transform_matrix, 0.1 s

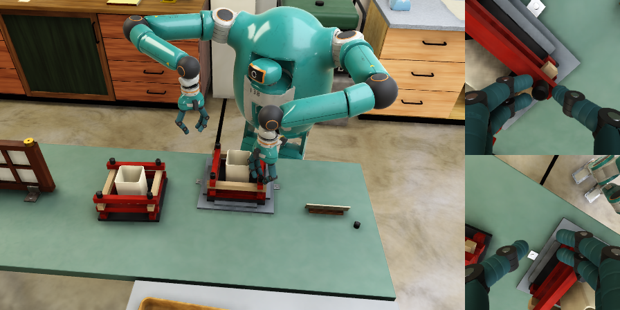R 371 -189 157, 1 0 -100, -80 59 -1, 30, tips 0 -24 146, 12 23 147, -12 23 146. L 461 111 123, -2 -6 -100, 50 87 -6, 21, tips 0 19 145, 12 -18 146, -12 -19 146. Base. Camera 1280 377 945, -69 -31 -65, -42 91 1
right matrix: -0.593 -0.805 0.011 0.371 -0.805 0.593 0.003 -0.189 -0.009 -0.008 -1.000 0.157; gripper: 0.030; thumb: 0.000 -0.024 0.146; index: 0.012 0.023 0.147; middle: -0.012 0.023 0.146
left matrix: -0.869 0.495 -0.018 0.461 0.495 0.867 -0.057 0.111 -0.012 -0.058 -0.998 0.123; gripper: 0.021; thumb: 0.000 0.019 0.145; index: 0.012 -0.018 0.146; middle: -0.012 -0.019 0.146
base: 0.000 0.000 0.000

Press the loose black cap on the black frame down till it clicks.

right matrix: -0.593 -0.805 0.011 0.371 -0.805 0.593 0.003 -0.188 -0.009 -0.008 -1.000 0.157; index: 0.012 0.022 0.147; middle: -0.012 0.022 0.147
left gripper: 0.025; thumb: 0.000 0.022 0.146; index: 0.012 -0.020 0.147; middle: -0.012 -0.021 0.146
